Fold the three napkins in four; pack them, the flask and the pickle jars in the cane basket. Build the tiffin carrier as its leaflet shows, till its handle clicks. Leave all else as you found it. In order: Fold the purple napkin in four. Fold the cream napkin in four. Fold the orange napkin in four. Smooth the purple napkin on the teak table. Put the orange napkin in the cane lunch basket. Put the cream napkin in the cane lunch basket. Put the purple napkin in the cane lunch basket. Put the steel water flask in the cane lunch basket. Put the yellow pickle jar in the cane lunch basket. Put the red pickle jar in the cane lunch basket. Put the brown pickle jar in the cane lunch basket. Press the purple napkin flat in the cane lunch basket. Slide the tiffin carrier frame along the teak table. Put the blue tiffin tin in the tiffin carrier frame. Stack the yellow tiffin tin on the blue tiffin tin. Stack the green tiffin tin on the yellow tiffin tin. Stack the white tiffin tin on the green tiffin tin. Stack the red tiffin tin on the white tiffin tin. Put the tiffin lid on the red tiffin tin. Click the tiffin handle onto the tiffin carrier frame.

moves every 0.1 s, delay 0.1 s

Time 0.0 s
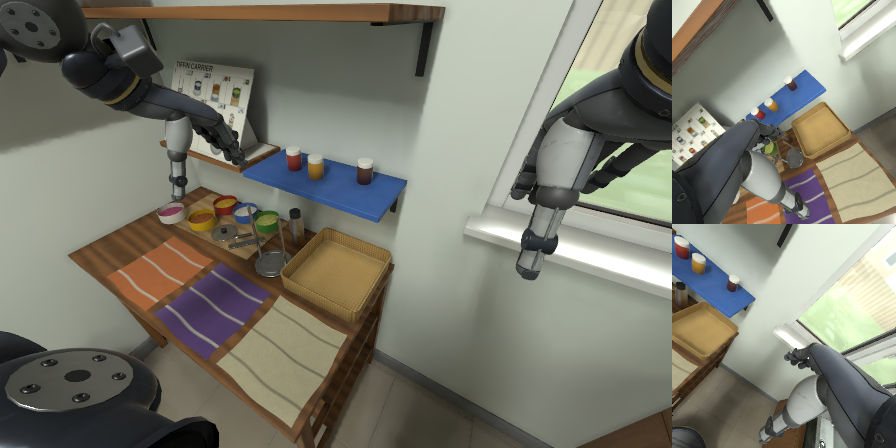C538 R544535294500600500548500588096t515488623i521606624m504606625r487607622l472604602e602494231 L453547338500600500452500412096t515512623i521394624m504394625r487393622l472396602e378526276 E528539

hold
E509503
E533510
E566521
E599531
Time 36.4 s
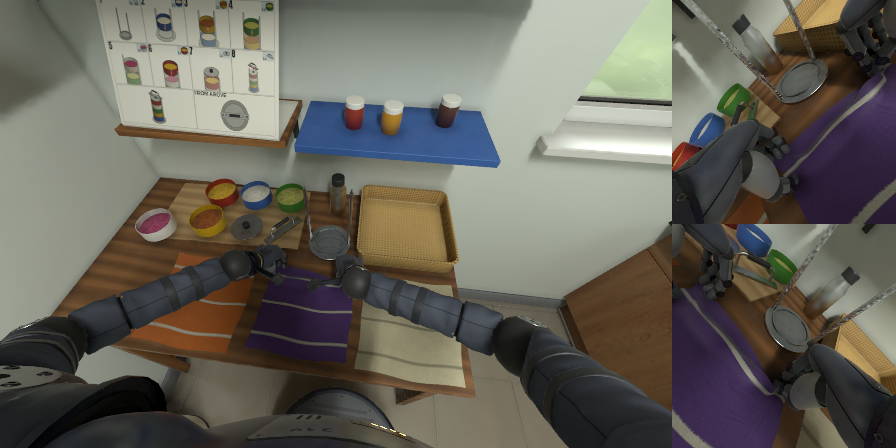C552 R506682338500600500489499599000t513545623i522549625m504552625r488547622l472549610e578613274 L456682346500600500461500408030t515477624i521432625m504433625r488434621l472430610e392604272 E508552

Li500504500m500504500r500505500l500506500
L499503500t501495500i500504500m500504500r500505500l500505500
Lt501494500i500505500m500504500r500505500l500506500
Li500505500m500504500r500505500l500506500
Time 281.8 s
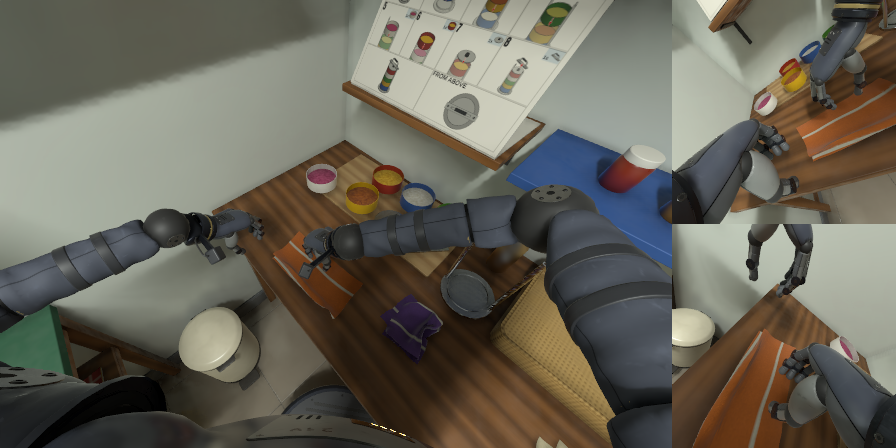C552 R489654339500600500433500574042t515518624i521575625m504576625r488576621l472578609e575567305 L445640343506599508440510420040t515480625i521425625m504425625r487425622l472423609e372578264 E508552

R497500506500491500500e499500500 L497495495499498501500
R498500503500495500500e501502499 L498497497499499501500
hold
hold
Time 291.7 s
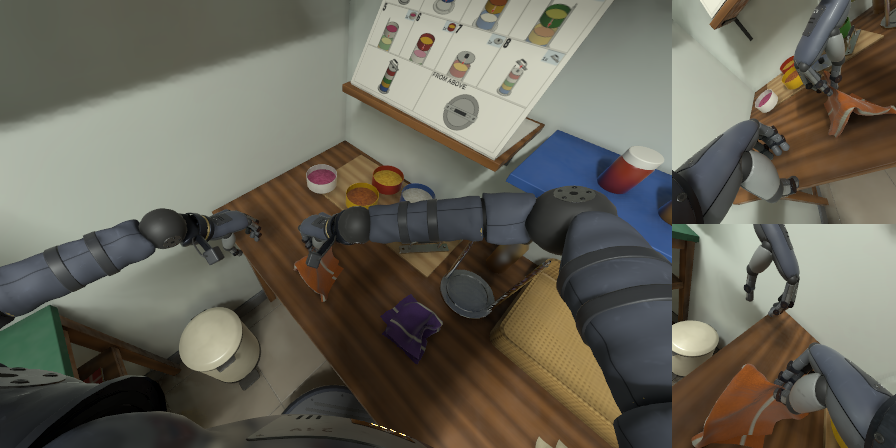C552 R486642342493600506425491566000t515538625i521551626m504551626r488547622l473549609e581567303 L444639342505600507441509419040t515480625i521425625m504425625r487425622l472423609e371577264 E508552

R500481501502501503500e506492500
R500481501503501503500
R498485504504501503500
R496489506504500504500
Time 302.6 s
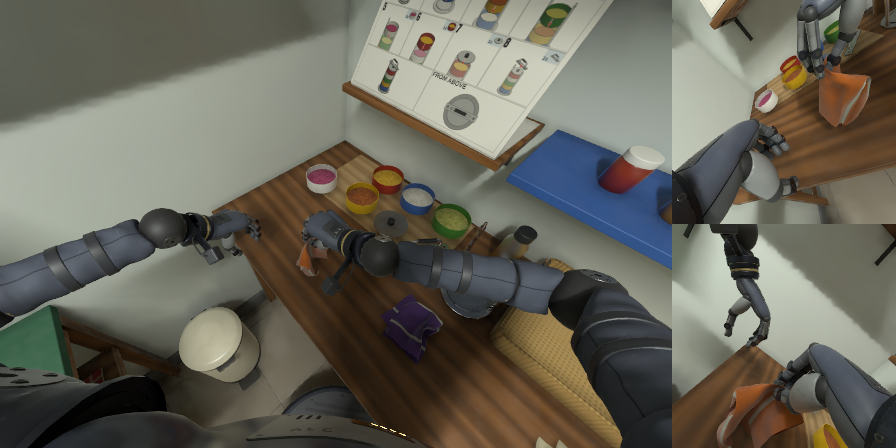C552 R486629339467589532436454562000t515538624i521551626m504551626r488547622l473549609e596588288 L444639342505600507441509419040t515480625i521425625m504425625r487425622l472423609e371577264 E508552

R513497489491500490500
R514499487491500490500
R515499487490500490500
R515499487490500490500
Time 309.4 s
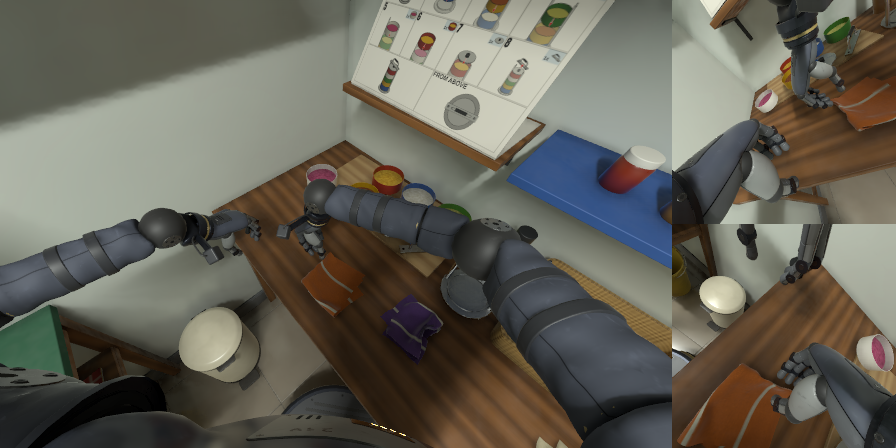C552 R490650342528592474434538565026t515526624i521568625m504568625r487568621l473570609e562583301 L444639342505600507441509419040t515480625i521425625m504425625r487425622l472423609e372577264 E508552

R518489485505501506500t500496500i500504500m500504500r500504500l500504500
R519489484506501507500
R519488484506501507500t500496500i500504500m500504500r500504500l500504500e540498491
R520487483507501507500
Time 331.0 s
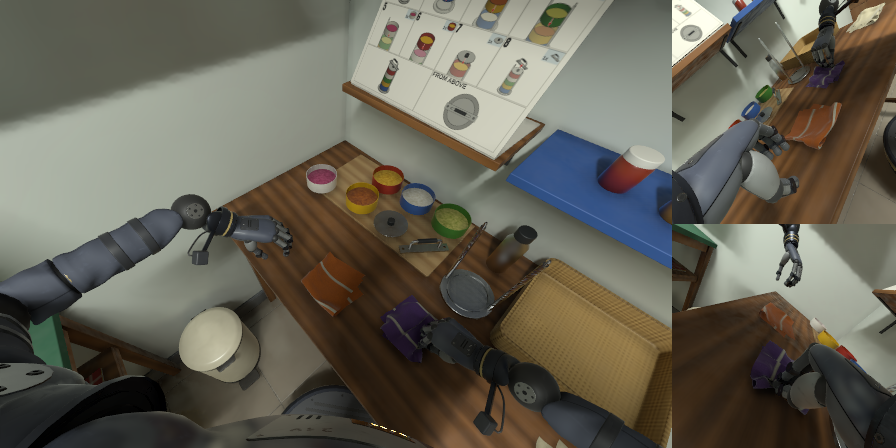C552 R555667289478595523434469569000t514544624i522549625m505547626r487547622l472549610e623594204 L461644338518598503403518485040t515480625i521425625m504425625r487425622l472423609e381589274 E508552

R499501501
hold
R499501500
R499501501
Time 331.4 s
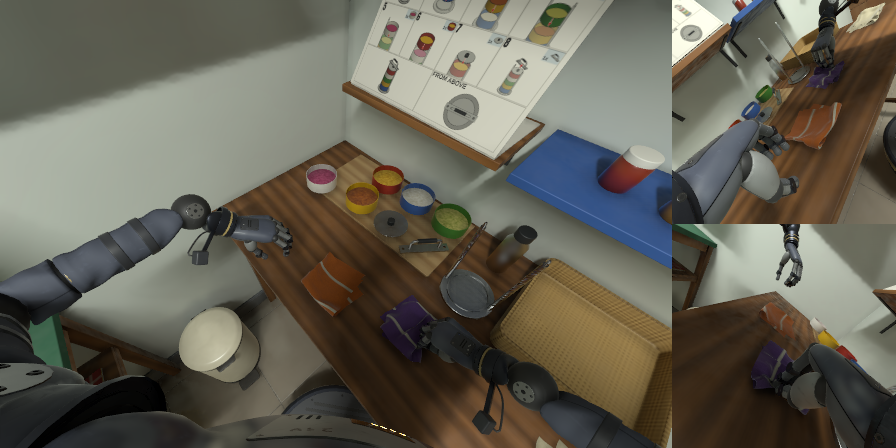C552 R554668289478595523434469569000t514544624i522549625m505547626r487547622l472549610e623595204 L461644338518598503403518485040t515480625i521425625m504425625r487425622l472423609e381589274 E508552

hold
R500501501
hold
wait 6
R500497500
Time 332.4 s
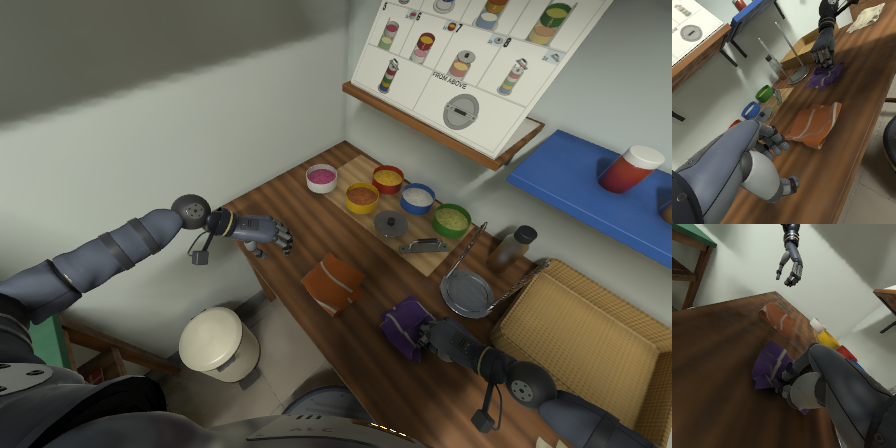C552 R554668289478595523434468569000t514544624i522550625m505547626r487547622l472549610e622595205 L461644338518598503403518485040t515480625i521425625m504425625r487425622l472423609e381589274 E508552

R499494500501499501500
R499491500502499501500
R499490501502500501500
R499490500502500502500
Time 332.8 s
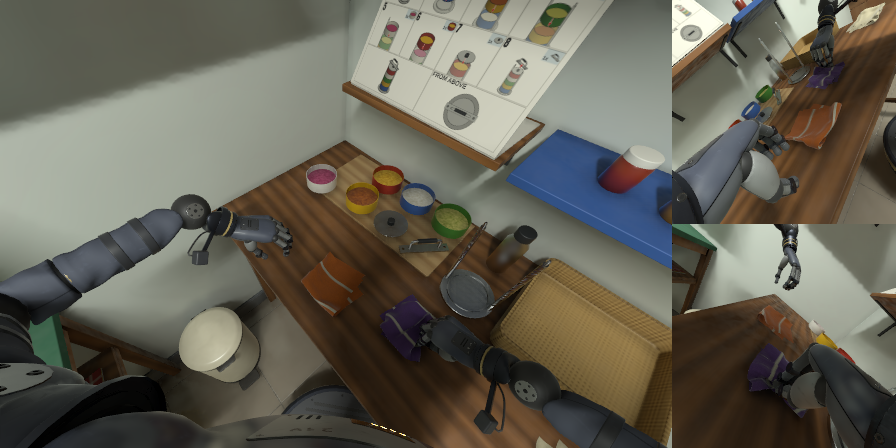C552 R554665289477594524434466568000t514544624i522550625m505547626r487547622l472549610e624593204 L461644338518598503403518485040t515480625i521425625m504425625r487425622l472423609e381589274 E508552

R499490501502500502500
R499490501
R499492501501500501500
R500496500t501499500i499501500m499503500r500504500l500504500
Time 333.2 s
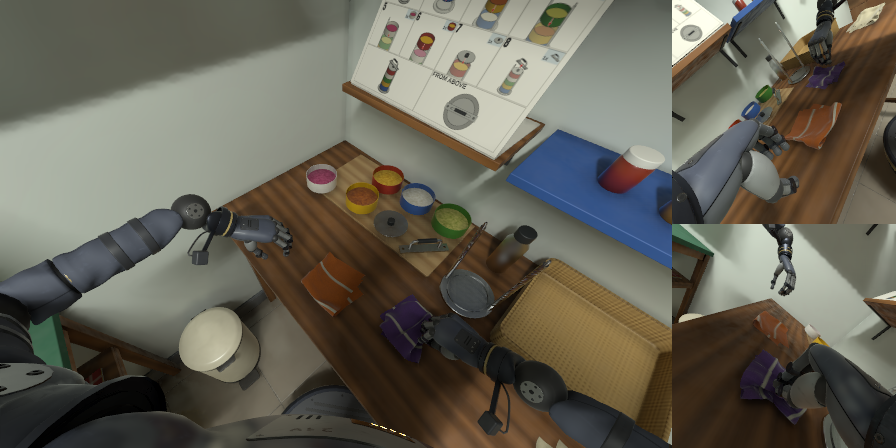C552 R553661290475593526435463567000t514544624i522550625m505547626r487547622l472549610e625591205 L461644338518598503403518485040t515480625i521425625m504425625r487425622l472423609e381589274 E508552

hold
hold
Rt501502500i499497499
Rt501503500
Rt501503499m501500499
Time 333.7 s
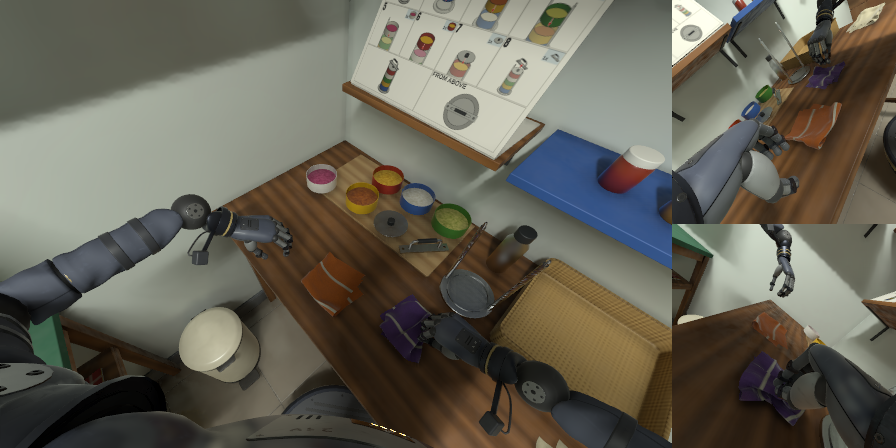C552 R553660290474593527435463567000t514543624i522552626m504550626r487551622l472553610e625591205 L461644338518598503403518485040t515480625i521425625m504425625r487425622l472423609e381589274 E508552

Rt501501499i500498499
hold
Rt501502499i500497499
Rt501503499
R498499500
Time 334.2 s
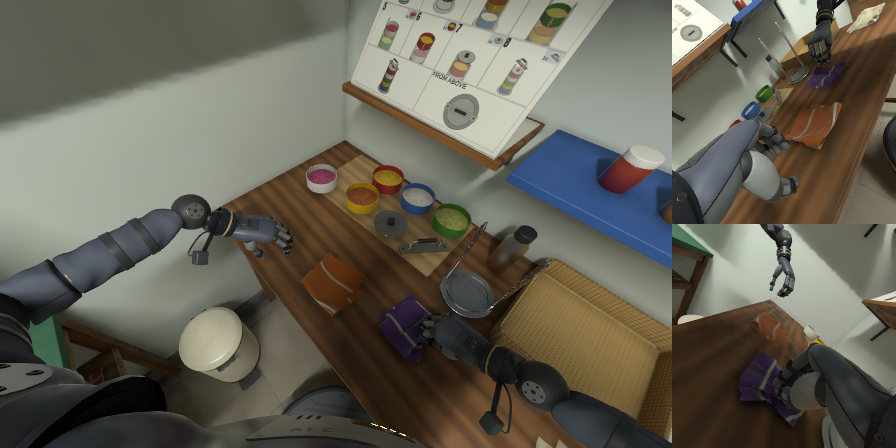C552 R554660290475593527435463567000t515543624i522552626m504550625r487551622l472553610e625591205 L461644338518598503403518485040t515480625i521425625m504425625r487425622l472423609e381589274 E508552

R496497502499500499500t500499499i500500499m500502500r500503500l500502500
R496496504497501497500t500495500i500504500m500505500r500505500l500505500
R495496505496501497500t500487501i499512500m500512501r501510499l500511500
R495496506496501496500t500492501i500507500m500507501r500506500l500506500
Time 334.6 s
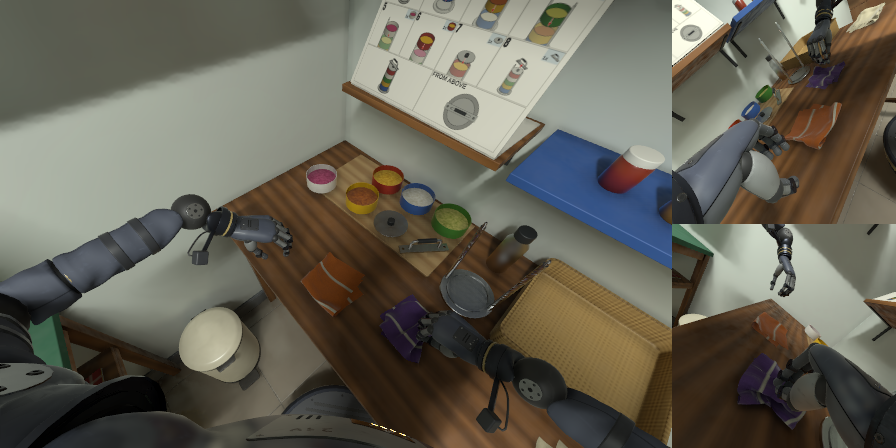C552 R552659291477594524435467568000t514541623i522554626m504553625r487554622l472556610e620597201 L461644338518598503403518485040t515480625i521425625m504425625r487425622l472423609e381589274 E508552

R495495507495502496500t500487500i499512500m500512500r500511500l500511500
R495495507495502495500t500496500i500504500m500504500r500505500l500504500e478522497
R494494507495502495500t501489500i499510500m500511500r500512500l500510500e477523499
R493494507495502495500t501497500i500503500m500504500r500504500l501504500e476524504
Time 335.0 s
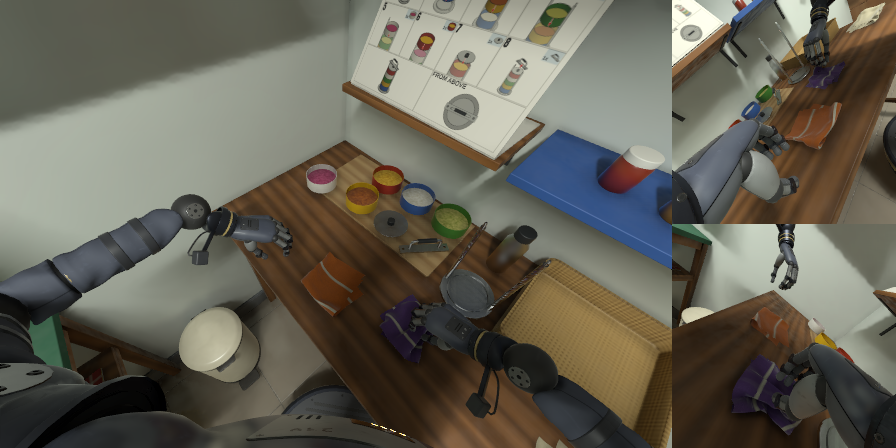C552 R550658293484597518435476572021t514529624i521565626m504564625r487564621l472566610e611606200 L461644338518598503403518485040t515480625i521425625m504425625r487425622l472423609e381589274 E508552

R491496510494502495500t501490500i500510500m500510500r500510500l501511500e473526508
R490497512494502495500t500493500e469528512
R489499513494502495500r500506500e467527515
R489500513494502495500e467526518
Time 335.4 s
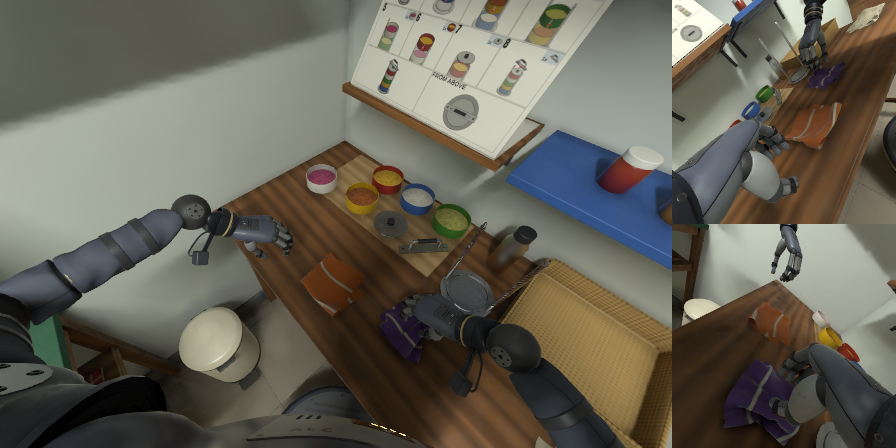C552 R547656298491599509436487576039t515520624i521575626m504574625r487574621l473577610e598618205 L461644338518598503403518485040t515480625i521425625m504425625r487425622l472423609e381589274 E508552

R488500513494502495500e466523520
R488500513494501495500e466520521
R488500513495501495500e466517522
R490502511495501495500e470513519
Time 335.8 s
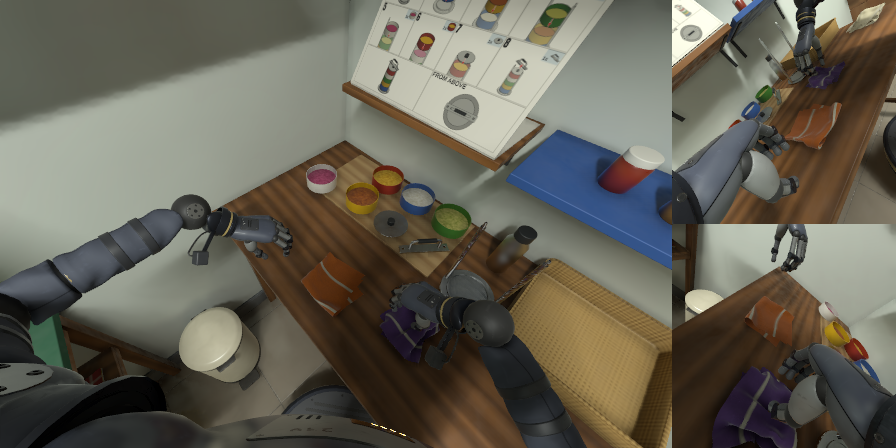C552 R542656303499600500437499578042t515518624i521576626m504575625r487576622l473578610e584627214 L461644338518598503403518485040t515480625i521425625m504425625r487425622l472423609e381589274 E508552

R493507507497501497500
R497513503498501499500
R500516501
R501517500
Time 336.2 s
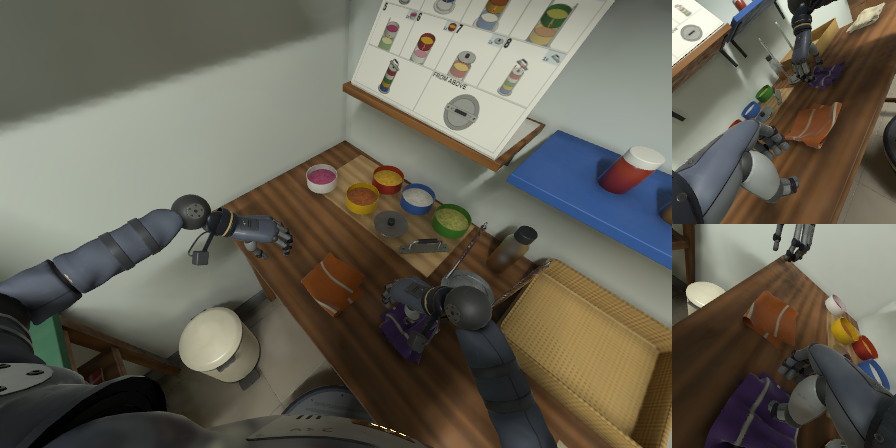C552 R540660305503600496438505579042t515518624i521576626m504575625r487576622l473578610e579628217 L461644338518598503403518485040t515480625i521425625m504425625r487425622l472423609e381589274 E508552

R500516500
R499512500
R500506500
hold
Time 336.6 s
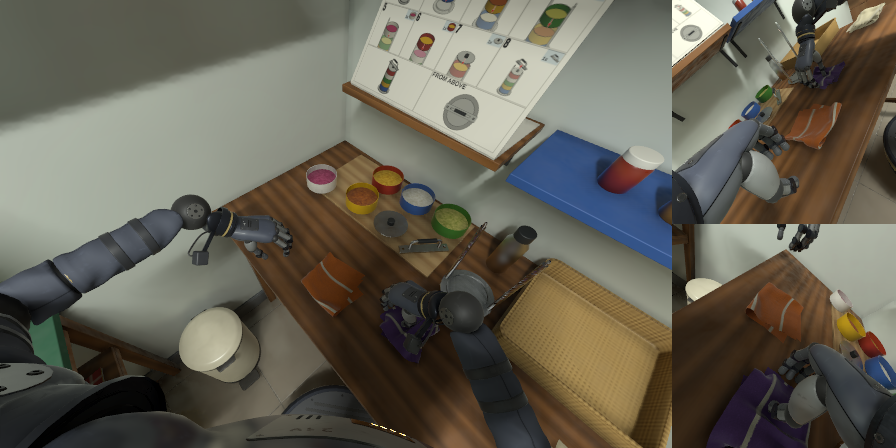C552 R539666306503600496438505579042t515518624i521576626m504575625r487576622l473578610e578628216 L461644338518598503403518485040t515480625i521425625m504425625r487425622l472423609e381589274 E508552

hold
Rt500506500i500494500m500495500r500495500l500497499
hold
Ri500494500m500495500r500495500l500497500
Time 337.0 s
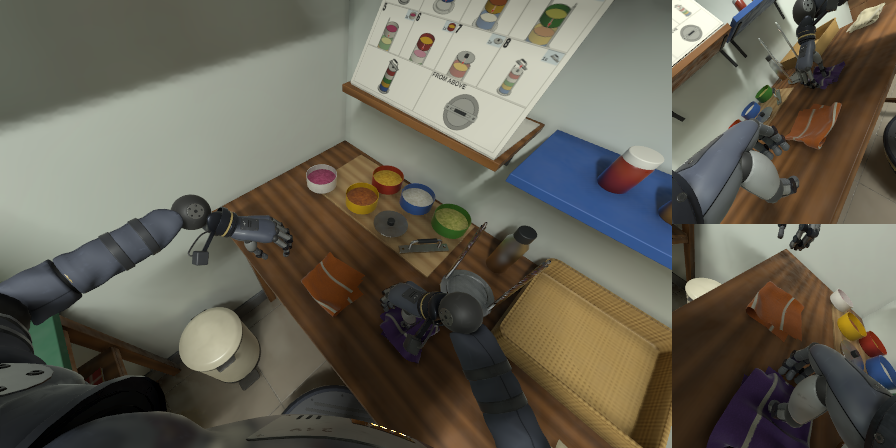C552 R540666306502600496438505579034t515522624i521571626m504572625r487572622l473575609e578628215 L461644338518598503403518485040t515480625i521425625m504425625r487425622l472423609e381589274 E508552

Rt500504500i500493500m500495500r500495500l500495500
Rt500504500i500494500m500495500r500495500l500495500
Ri500493500m500495500r500495500
Rt500504500i500493500m500495500r500495500l500495500
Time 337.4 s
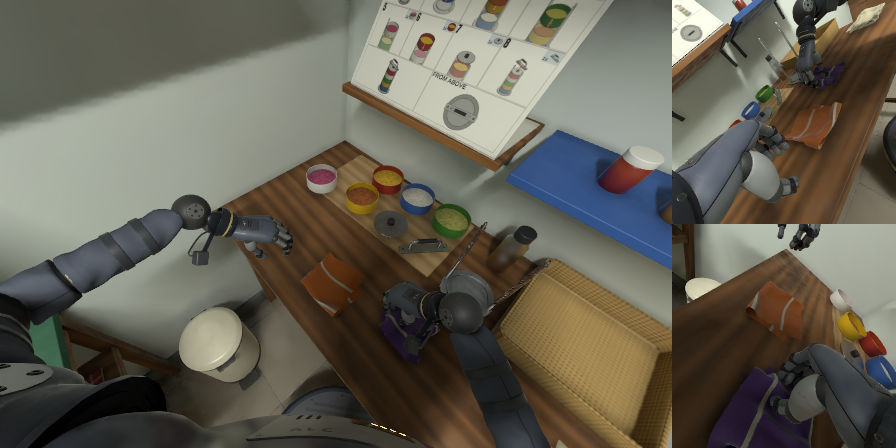C552 R540666306502600496438505579023t515527624i521564626m504566625r487566622l473570609e578628215 L461644338518598503403518485040t515480625i521425625m504425625r487425622l472423609e381589274 E508552

Rt500504500i500493500m500495500r500495500
Rt500504500i500493500m500495500r500495500l500495500
Rt500504500i500493500m500494500r500495500l500495500
Rt500505500i500493499m500495500r500495500l500495500
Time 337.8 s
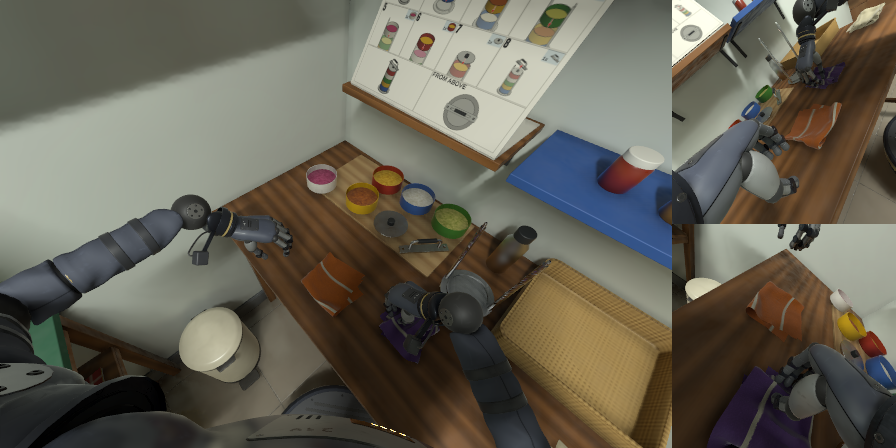C552 R540666306502600496438505579012t515531624i522556626m504560626r487560622l473565609e578628215 L461644338518598503403518485040t515480625i521425625m504425625r487425622l472423609e381589274 E508552

Rt500505500i499493499m500494500r500495500l500495500
Rt500505500i500493499m500494500r500495500l500495500
Rt500505500i500495499m500494500r500495500l500495500
Rt500505500m500494500r500495500l500495500
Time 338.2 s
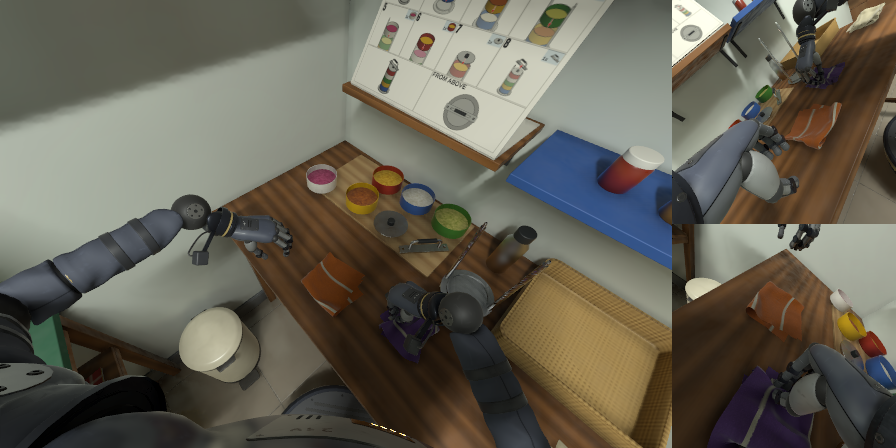C552 R540666306502600496438505579001t515535625i522549625m504553626r487554622l472559609e578628215 L461644338518598503403518485040t515480625i521425625m504425625r487425622l472423609e381589274 E508552

Rt500507499m500494499r500495500l500495500
Rt500508499r500494500l500495500
Rt500506499i499496499m500498499l500493500
Rt501511496i499493497m500497498
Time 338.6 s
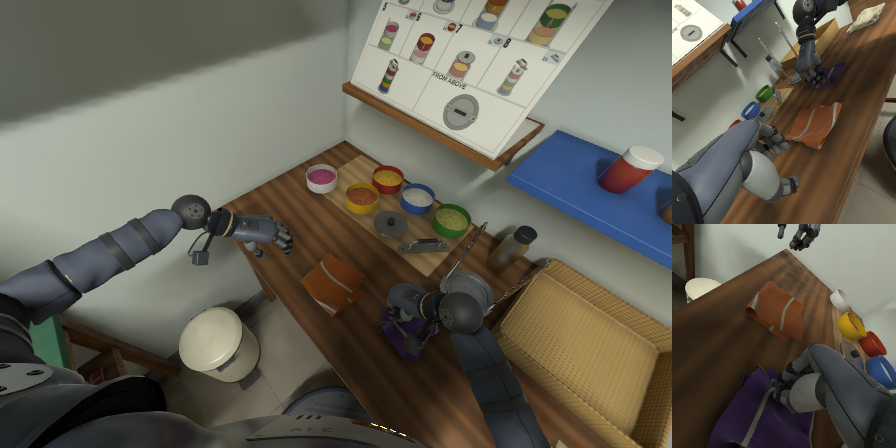C552 R540666306502600496438505579000t514537626i522550626m504549626r487548622l472552609e578628215 L461644338518598503403518485040t515480625i521425625m504425625r487425622l472423609e381589274 E508552

Rt502517494i498490496m500495497
Rt502519493i498489496
Rt502518494
hold
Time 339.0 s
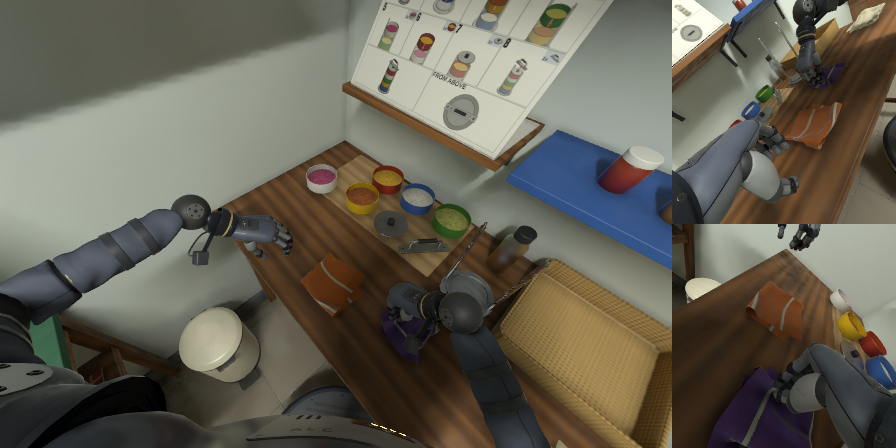C552 R540666306502600496438505579000t514537625i521549625m504549626r487547622l472549609e578628215 L461644338518598503403518485040t515480625i521425625m504425625r487425622l472423609e381589274 E508552

hold
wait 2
R500496499
R501491499500500499500
R502488499
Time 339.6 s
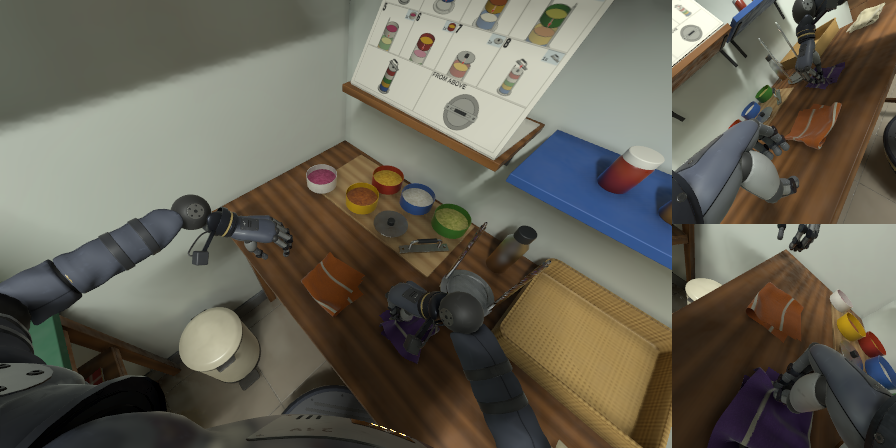C552 R540664305503600496438505579000t513537625i521549625m504549626r487547622l472549609e578628216 L461644338518598503403518485040t515480625i521425625m504425625r487425622l472423609e381589274 E508552

R502487498
R503486498501500500500
R504486497502500501500
R505486496502499502500
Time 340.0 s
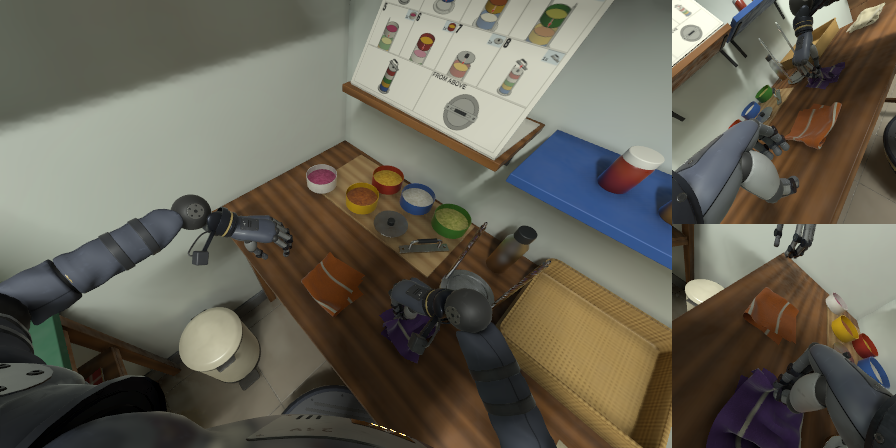C552 R541658305503600497438504579000t513537625i521549625m504549626r487547622l472549609e579628215 L461644338518598503403518485040t515480625i521425625m504425625r487425622l472423609e381589274 E508552

R506486495503499502500e511496493
R506487495503499503500
R506488495503499503500
R506489496503499502500
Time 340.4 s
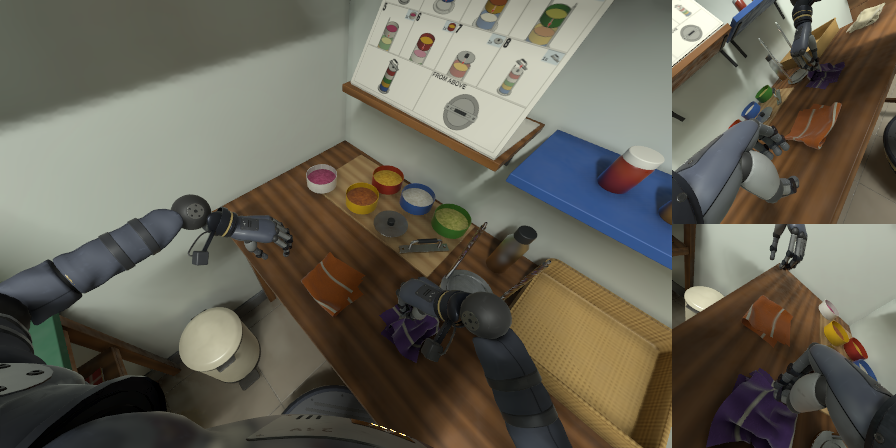C552 R543653303499600502437498578000t513537625i521549625m504549626r487547622l472549609e583626212 L461644338518598503403518485040t515480625i521425625m504425625r487425622l472423609e381589274 E508552

R505491496503500502500
hold
hold
hold
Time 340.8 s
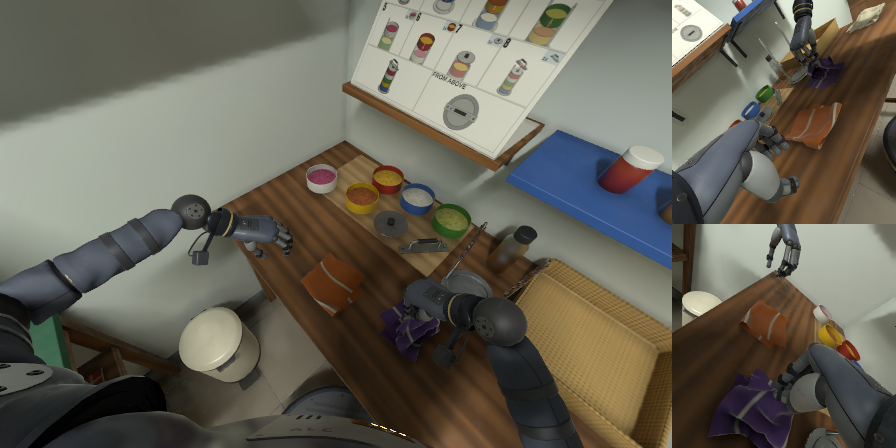C552 R545650302497600505437495578000t513537625i521549625m504549626r487547622l472549609e584625210 L461644338518598503403518485040t515480625i521425625m504425625r487425622l472423609e381589274 E508552

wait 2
R498504502
R495508504
R494512506
R493513507
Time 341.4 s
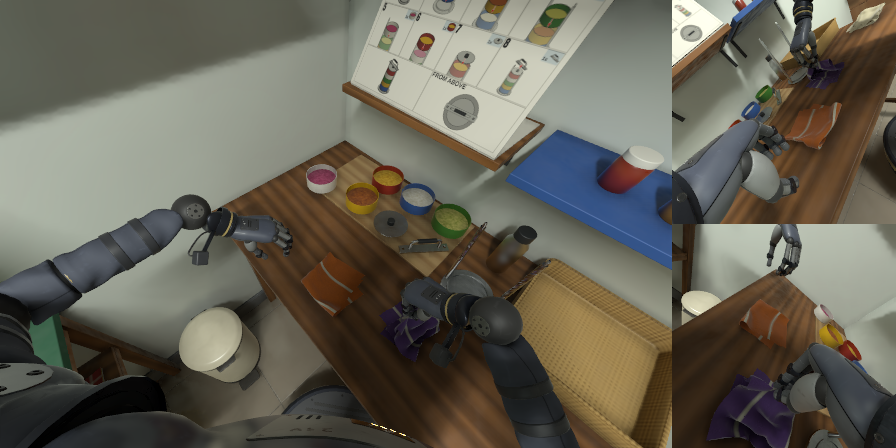C552 R543653303497600505437495578000t513537625i521549625m504549626r487547622l472549609e583626211 L461644338518598503403518485040t515480625i521425625m504425625r487425622l472423609e381589274 E508552

R493514507
R492515507
R493515505
R495515504
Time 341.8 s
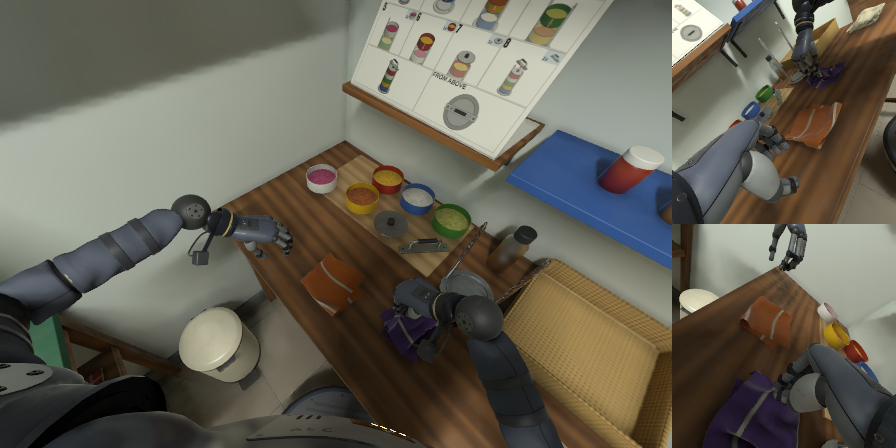C552 R540659306497600504437495578000t513537625i521549625m504549626r487547622l472549609e579628212 L461644338518598503403518485040t515480625i521425625m504425625r487425622l472423609e381589274 E508552

R496514503e500501503
R497512503i499491496e501501503
R499507502t503512496i500497499m500500499r500505500l499505501e499500502
Rt502500498i501509501m500510500r500510500l499512501e499500501
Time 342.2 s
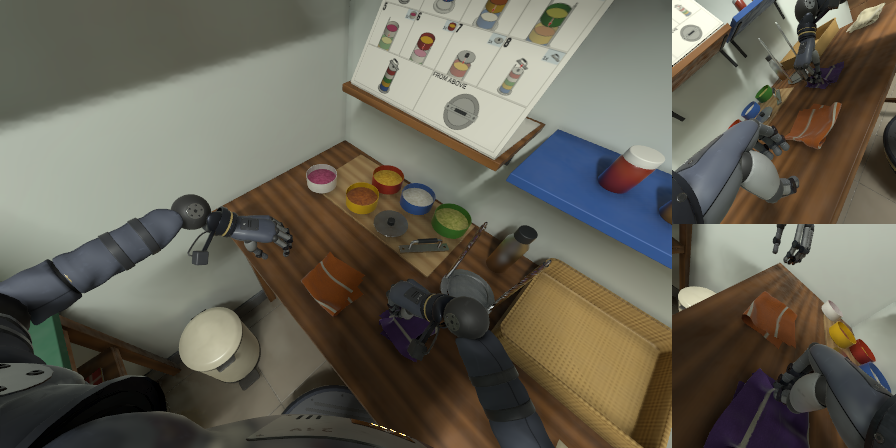C552 R538665307497600504437495578000t513537625i521548625m504549626r487547622l472549609e579628213 L461644338518598503403518485040t515480625i521425625m504425625r487425622l472423609e381588274 E508552

Rt502491499i500518502m500516500r499518500l500518500
Rt501489500i500518500m501516500r500514500l500514500
Ri500513499r500511500l501507499
Ri500504499m500504500l501504499
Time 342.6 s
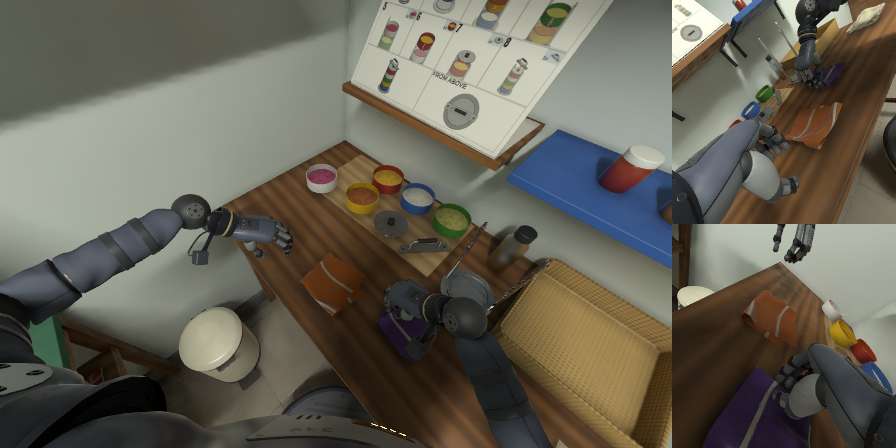C552 R538665308497600504437495578020t515530624i521565626m504565625r487564622l472566610e579628213 L461644338518598503403518485040t515480625i521425625m504425625r487425622l472423609e381588274 E508552

Rt500499500
Ri500499500
hold
R500499500
R500494500
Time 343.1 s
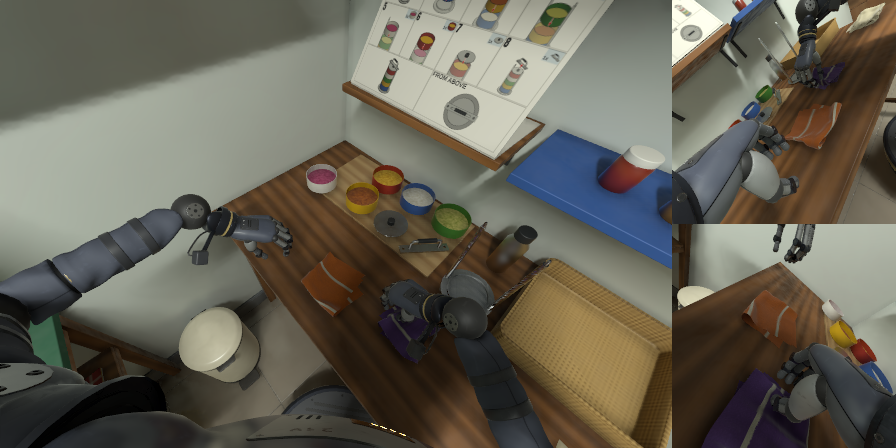C552 R538665307497600504437495578024t515527624i521567625m504567625r487567622l473569609e579628213 L461644338518598503403518485040t515480625i521425625m504425625r487425622l472423609e381588274 E508552

R500488500
R500483500
R500481500499499500500t500498500i500502500m500501500r500501500l500502500
R502480499
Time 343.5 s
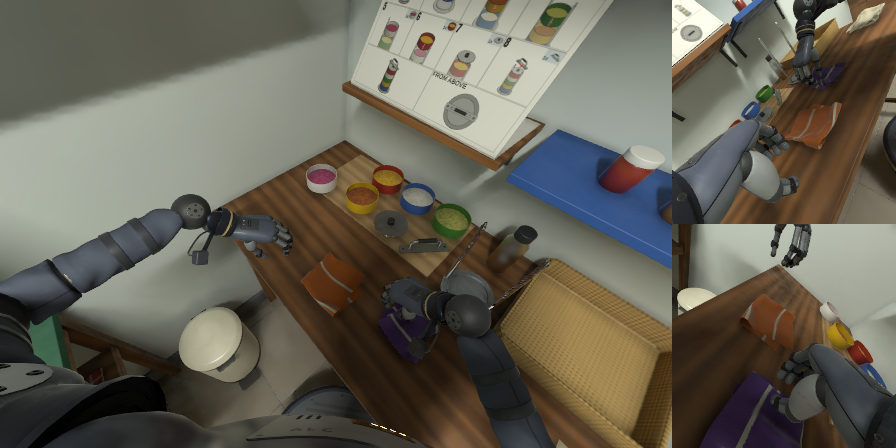C552 R538660307497600505437495578024t515527624i521567625m504567625r487567622l473569609e579628214 L461644338518598503403518485040t515480625i521425625m504425625r487425622l472423609e381588274 E508552

R504479497t500496500i500504500m500504500r500504500l500504500
R505481495t500496500i500504500m500504500r500504500l500504500
R505483494m500504500l500504500
R506485493t500495500i500504500m500504500r500504500l500505500
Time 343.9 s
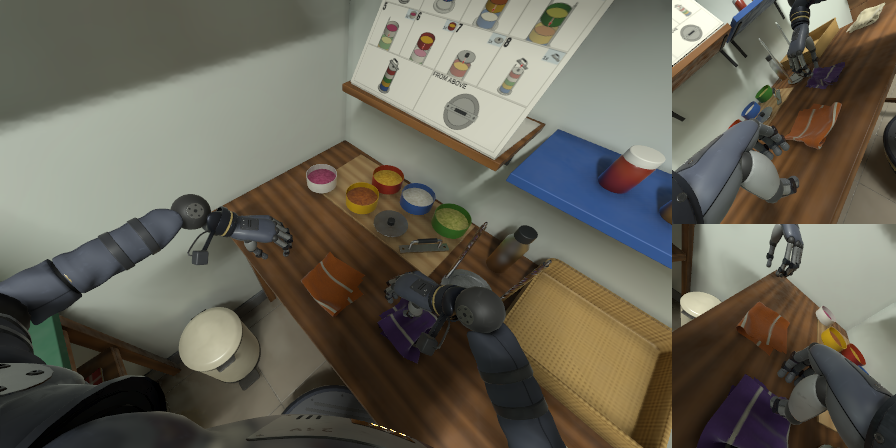C552 R540651306497600504437495577033t515523624i521571625m504571625r487571622l473573609e581627215 L461644338518598503403518485040t515480625i521425625m504425625r487425622l472423609e381588274 E508552

R505487494
R503493497
hold
hold
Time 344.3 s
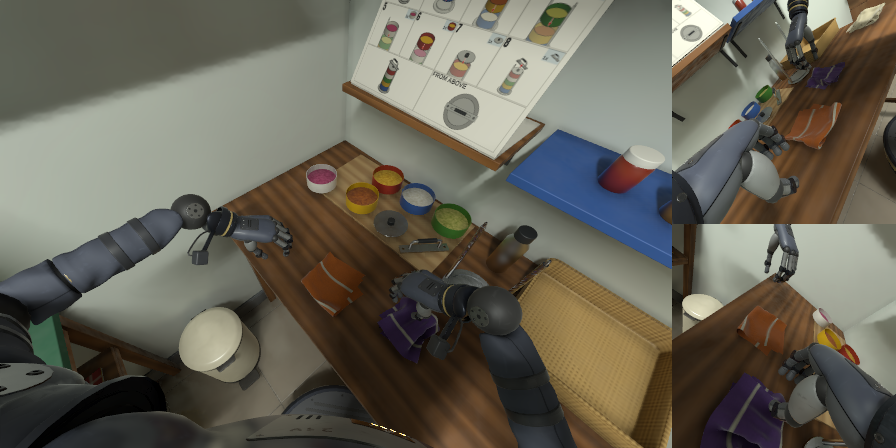C552 R542646304497600504437495577040t515519624i521574625m504574625r487574622l473577609e582627215 L461644338518598503403518485040t515480625i521425625m504425625r487425622l472423609e381589274 E508552

hold
hold
R499499501501500501500e504498500
R497498501501499503500e506497500
R495497502502498504500e506498500
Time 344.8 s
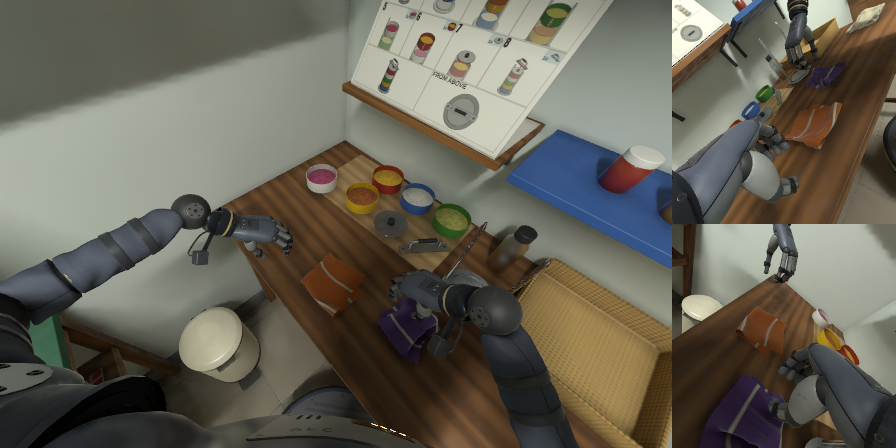C552 R541646304495600504436493577040t515519624i521574625m504574625r487574622l473577609e583627215 L461644338518598503403518485040t515480625i521425625m504425625r487425622l472423609e381589274 E508552

R493496503503497505500e507498501
R492495503503496506500e509497501
R490493503504495508500e511496501
R488491503504495510500e512495502
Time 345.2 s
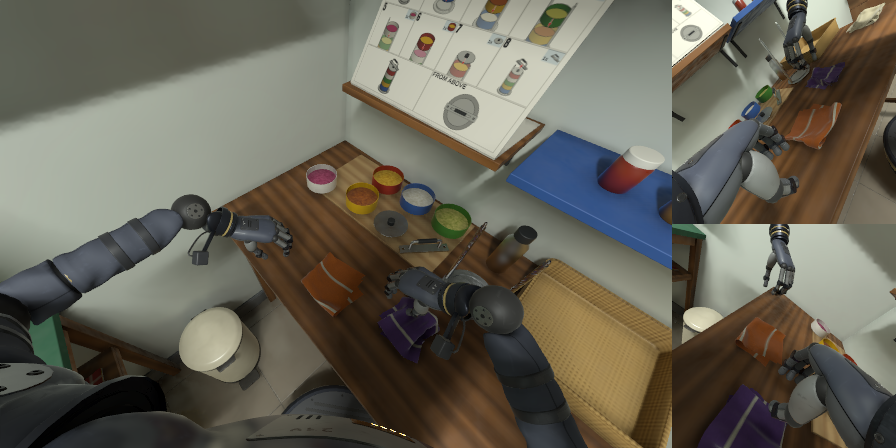C552 R537644306486599509433484572040t515519624i521574625m504574625r487574622l473577609e587625215 L461644338518598503403518485040t515480625i521425625m504425625r487425622l472423609e381589274 E508552

R487488504505495512500e513495503
R485485505506495513500e514494503
R484482504506494515500e515494505
R482479504506494517500e514494506
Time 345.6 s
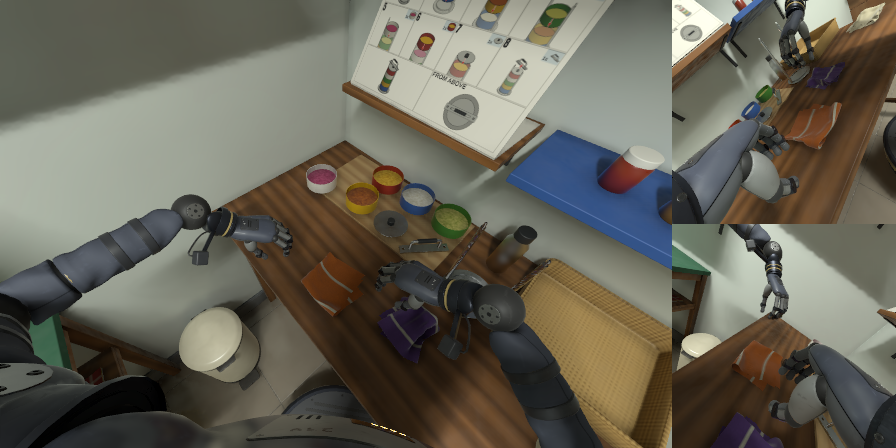C552 R530637308466593515432465565040t515519624i521574625m504574625r487574622l473577609e593623217 L461644338518598503403518485040t515480625i521425625m504425625r487425622l472423609e381589274 E508552

R481476504506495518500e512494507
R479472505506495519500e511495508
R478469505507496520500e509496510
R478466506507496521500e507497511
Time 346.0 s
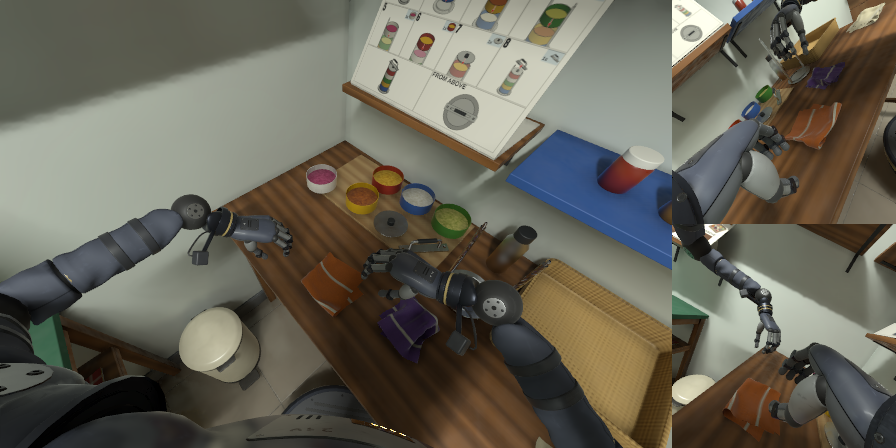C552 R520625310440578520441441555040t515519624i521574625m504574625r487574622l473577609e598621221 L461644338518598503403518485040t515480625i521425625m504425625r487425622l472423609e381589274 E508552

R479464506507497522500e505497513
R480463507506499522500e504498515
R481463508504500522500e502500516
R483465510502501521500e500500517
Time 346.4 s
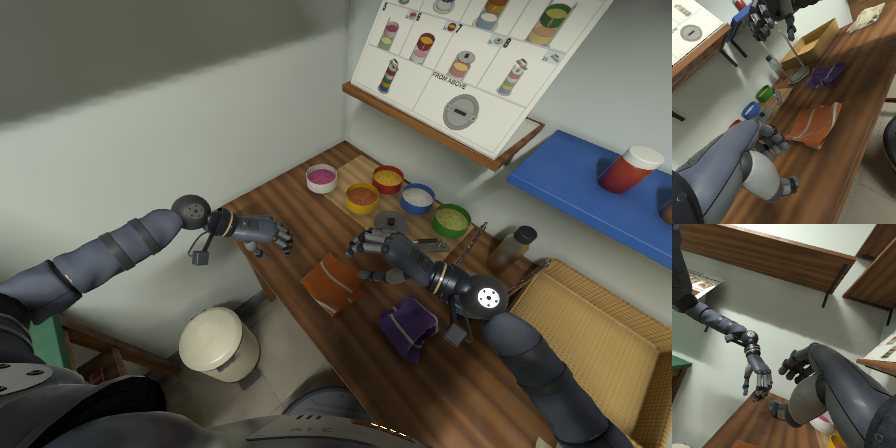C552 R510608314419553524462421548040t515519624i521574625m504574625r487574622l473577609e600620228 L461644338518598503403518485040t515480625i521425625m504425625r487425622l472423609e381589274 E508552

R486469513500503519500e499499517
R489474515498505517500e499499517
R491481517495506515500e499499518
R492488519492507513500e499499519
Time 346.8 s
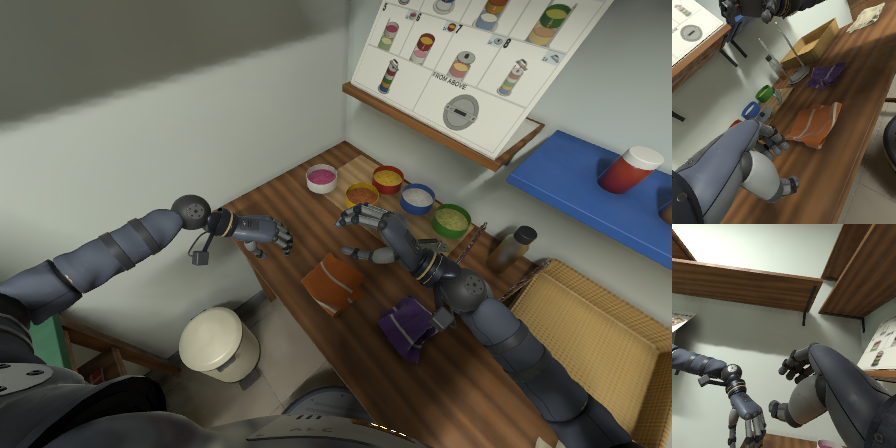C552 R505597319410533528484415550040t515519624i521574625m504574625r487574622l473577609e600619234 L461644338518598503403518485040t515480625i521425625m504425625r487425622l472423609e381589274 E508552

R491496521490508510500e499498519
R490504522488508505500
R489512523486507501500
R487518523485506497500e497494525
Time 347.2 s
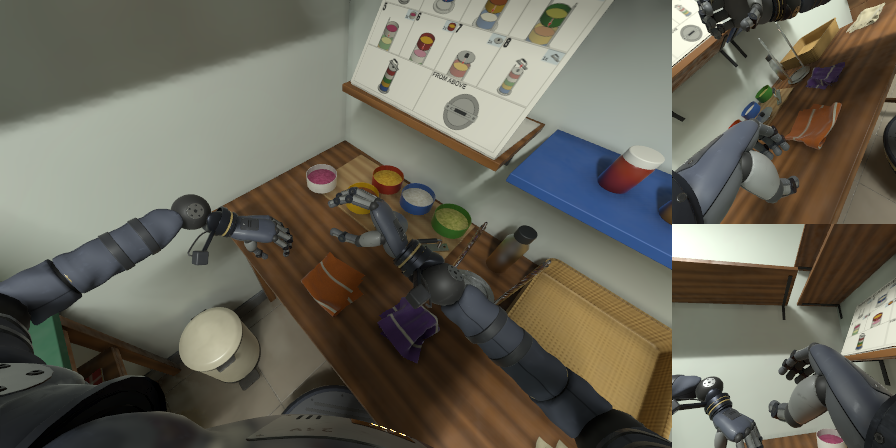C552 R500597330410529534501425567040t515519624i521574625m504574625r487574622l473577609e600618245 L461644338518598503403518485040t515480625i521425625m504425625r487425622l472423609e381589274 E508552

R484524522485505492500e496493528
R481530520485504486500e495491532
R480534517486502482500e493489535
R480536513487499478500e492486537
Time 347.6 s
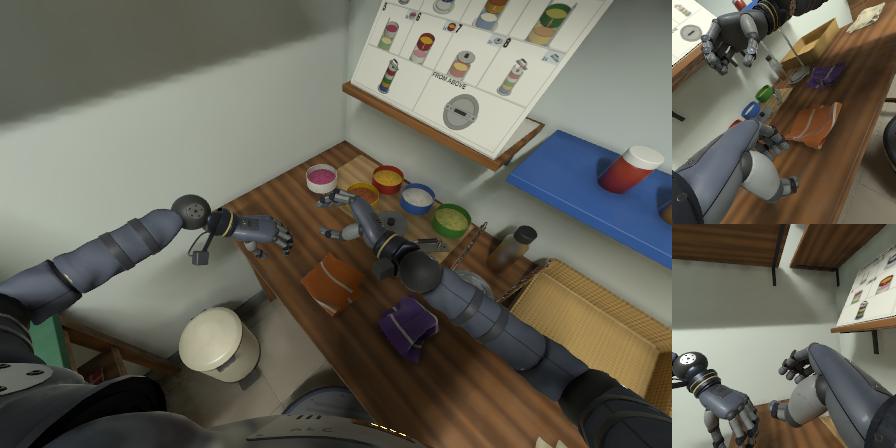C552 R493610339420552530493442581040t515519624i521574625m504574625r487574622l473577609e597614259 L461644338518598503403518485040t515480625i521425625m504425625r487425622l472423609e381589274 E508552

R483537508488496474500e491483538
R487536503489493472500e490480538
R492534499489491471500e490478537
R497530496490490471500e490476535
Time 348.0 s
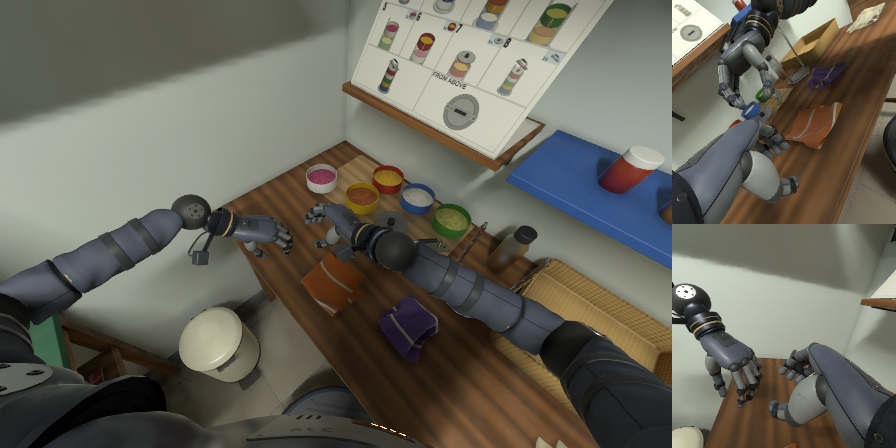C552 R488628340446583512466466588040t515519624i521574625m504574625r487574622l473577609e593606275 L461644338518598503403518485040t515480625i521425625m504425625r487425622l472423609e381589274 E508552

R502526493492488472500e490475532
R506522491492487473500e490476528
R510517490492488476500
R512512490493488478500
